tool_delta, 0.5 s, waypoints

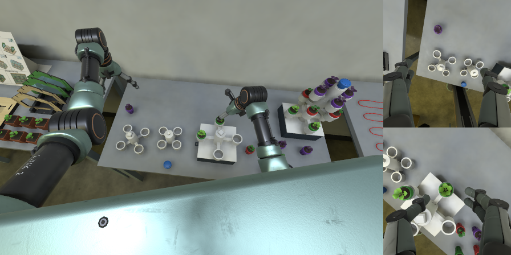R 165 690 424, -21 94 27, 79 0 62, 67, tips 0 -42 146, 12 42 147, -12 42 147. L -324 590 497, 0 100 0, 99 0 15, 126, tips 0 75 145, 12 -74 147, -12 -74 147. Base. Head -9 63. Camera 1620, 0 89 45, 100 0 0

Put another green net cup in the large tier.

R412529449499500502507t500496500i500503500m500503499 L500501500500500500500 B500500500
